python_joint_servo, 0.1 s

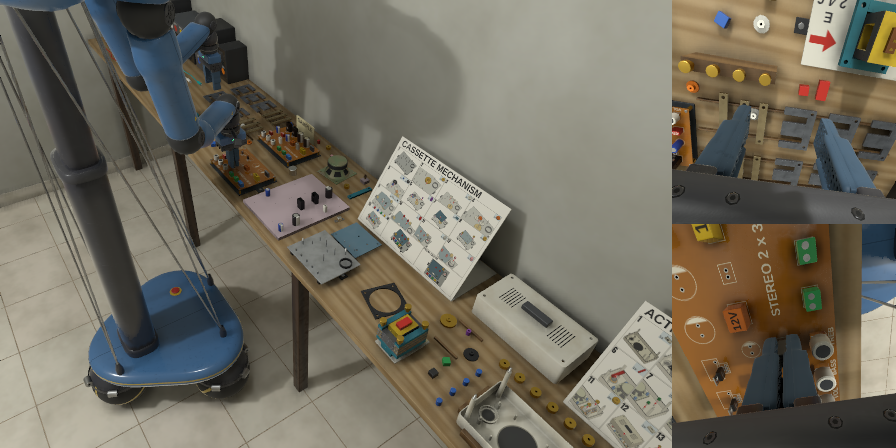R joints -44 7 78 0 -85 -46, 359 57 31, 0 0 -100, -100 -1 0, 8. L joints 23 8 103 0 -111 -23, 445 369 181, 0 0 -100, 0 100 0, 60. Torso joints 845. Base. Camera -252 -1360 1068, 46 60 -65, 82 -58 4
right.servo_j([-0.773, 0.116, 1.359, -0.001, -1.475, -0.810])
right.gripper.move(0.008)
left.servo_j([0.397, 0.142, 1.799, -0.001, -1.944, -0.401])
left.gripper.move(0.060)
torso.move(0.845)
base.move(0.000, 0.000, 0.000)

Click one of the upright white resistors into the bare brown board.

right.servo_j([-0.773, 0.120, 1.328, 0.000, -1.450, -0.811])
right.gripper.move(0.000)
left.servo_j([0.398, 0.145, 1.794, -0.001, -1.944, -0.401])
